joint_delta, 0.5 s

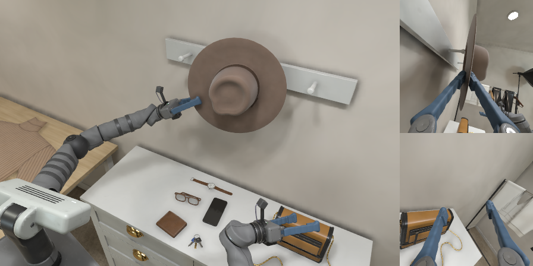R joints 41 41 -34 118 19 -106 54, 664 -374 335, 86 -49 -14, -31 -72 62, 100. L joints 84 41 -76 65 -140 -54 -90, 738 159 552, 34 -80 49, -93 -35 9, 3. Camera -10 -525 1201, 58 52 -63, 67 -74 0

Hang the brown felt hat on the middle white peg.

R500501500500500501500500 L526380489239503349614497
